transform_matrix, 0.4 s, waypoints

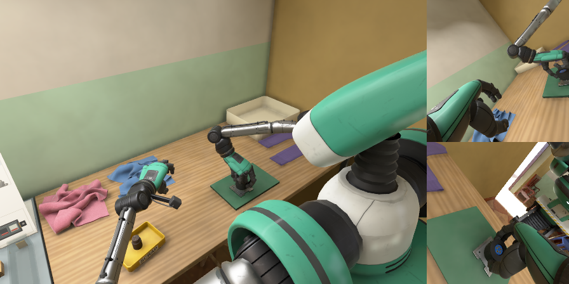R 488 -79 851, 0 -1 -100, -89 -45 1, 41, tips 16 19 124, 24 75 125, 6 75 125, -10 40 65, -21 39 59. L 533 201 963, 43 -38 -81, -60 55 -58, 46, tips 15 -16 124, 24 -77 125, 6 -77 125, -10 -40 66, -22 -39 59. Base. Camera -84 403 1530, 71 -44 -55, -54 -84 -2
right matrix: 0.450 -0.893 -0.001 0.488 -0.893 -0.450 -0.011 -0.079 0.010 0.005 -1.000 0.851; gripper: 0.041; thumb: 0.016 0.019 0.124; index: 0.024 0.075 0.125; middle: 0.006 0.075 0.125; ring: -0.010 0.040 0.065; little: -0.021 0.039 0.059
left matrix: -0.670 -0.601 0.435 0.533 -0.742 0.550 -0.383 0.201 -0.009 -0.580 -0.815 0.963; gripper: 0.046; thumb: 0.015 -0.016 0.124; index: 0.024 -0.077 0.125; middle: 0.006 -0.077 0.125; ring: -0.010 -0.040 0.066; little: -0.022 -0.039 0.059
base: 0.000 0.000 0.000

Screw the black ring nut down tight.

right matrix: -0.173 -0.985 0.003 0.487 -0.985 0.173 -0.003 -0.079 0.003 -0.004 -1.000 0.847; gripper: 0.024; thumb: 0.020 0.064 0.106; index: 0.021 0.051 0.119; middle: 0.005 0.052 0.117; ring: -0.010 0.040 0.061; little: -0.020 0.040 0.055
left matrix: -0.670 -0.601 0.435 0.532 -0.742 0.550 -0.383 0.201 -0.009 -0.579 -0.815 0.963; gripper: 0.047; middle: 0.006 -0.078 0.125; little: -0.021 -0.039 0.059
base: 0.000 0.001 0.000
